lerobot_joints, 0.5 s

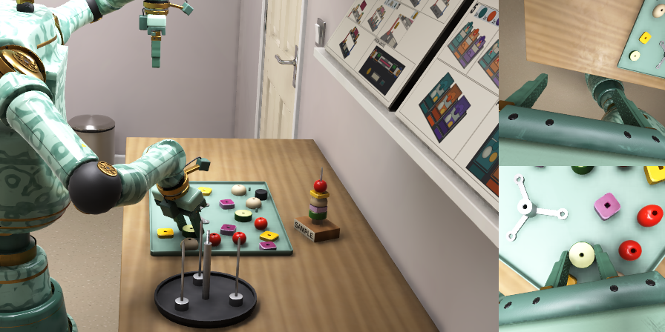R joints 58 52 -80 122 -151 72 6, 424 -144 22, 31 32 -89, 72 -69 0, 40. L joints 108 75 -76 124 163 -142 107, 348 342 302, 0 0 -100, 0 -100 0, 110. Torso joints 355. Base. Camera 312 -1795 771, 13 93 -34, 99 -12 5
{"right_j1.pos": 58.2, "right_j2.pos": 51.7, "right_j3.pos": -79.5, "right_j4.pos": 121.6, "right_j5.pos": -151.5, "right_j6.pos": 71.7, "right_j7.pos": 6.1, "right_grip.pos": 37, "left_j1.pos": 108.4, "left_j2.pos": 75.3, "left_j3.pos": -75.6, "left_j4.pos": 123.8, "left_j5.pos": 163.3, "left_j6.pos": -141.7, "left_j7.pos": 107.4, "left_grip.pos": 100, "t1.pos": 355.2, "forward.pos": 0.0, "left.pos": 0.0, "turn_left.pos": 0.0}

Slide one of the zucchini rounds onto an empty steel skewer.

{"right_j1.pos": 61.3, "right_j2.pos": 57.9, "right_j3.pos": -77.0, "right_j4.pos": 126.4, "right_j5.pos": -145.5, "right_j6.pos": 73.5, "right_j7.pos": 2.9, "right_grip.pos": 28, "left_j1.pos": 108.5, "left_j2.pos": 75.2, "left_j3.pos": -75.6, "left_j4.pos": 123.8, "left_j5.pos": 163.4, "left_j6.pos": -141.7, "left_j7.pos": 107.5, "left_grip.pos": 100, "t1.pos": 355.3, "forward.pos": 0.1, "left.pos": 0.0, "turn_left.pos": 0.0}
